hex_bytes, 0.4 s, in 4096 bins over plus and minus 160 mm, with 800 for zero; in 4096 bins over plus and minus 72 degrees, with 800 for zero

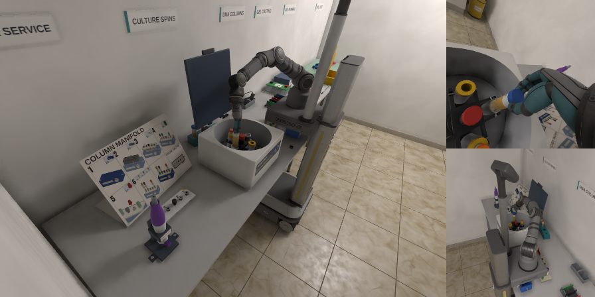R 92 525 851, 1 100 1, -5 1 -100, 28, tips 13 18 104, 18 58 105, 4 58 106. Base. Camera 1517, 3 60 80, 100 -5 0

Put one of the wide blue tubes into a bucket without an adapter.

7F6807A0C800800800D57800800800800800800800800800800800800
